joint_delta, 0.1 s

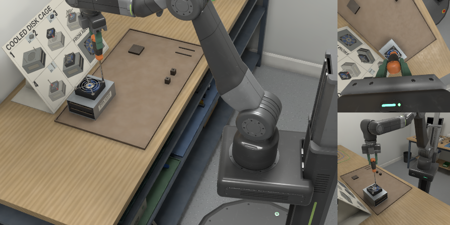R joints 14 38 55 0 87 128, 613 -205 271, 0 0 -100, -62 79 0, 33. Torso joints 465. Base. Camera 130 1134 1317, 13 -70 -70, -99 -15 -3

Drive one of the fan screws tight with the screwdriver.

R500500501501499501467 B500500500
